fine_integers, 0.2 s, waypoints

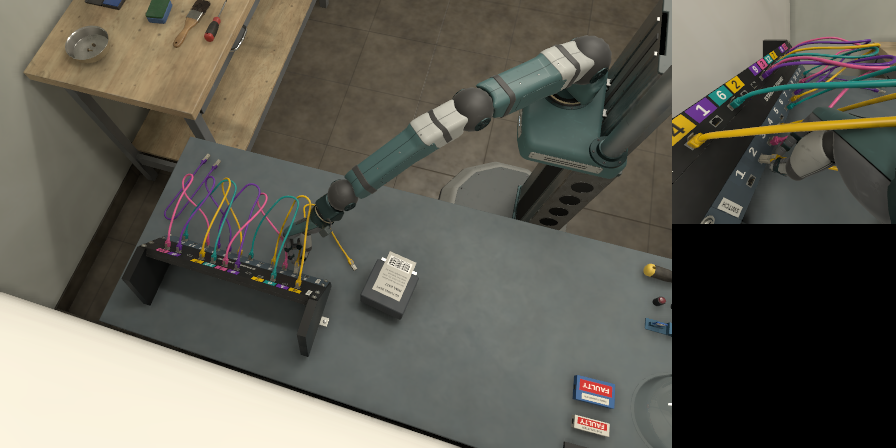R 628 627 914, -11 65 -75, 99 -1 -16, 1, tips 14 35 125, 16 57 126, 7 45 63. Base. Camera 357 938 2090, 16 -34 -93, -95 -30 -5
62846,62731,91380,-18239,-17006,-5109,100,1399,3511,12496,1606,5729,12611,670,4494,6265,0,0,0

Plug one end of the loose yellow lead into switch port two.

62932,62644,91356,-18212,-17001,-5095,0,1543,4623,12189,1682,4804,12295,670,4492,6362,1,1,-13
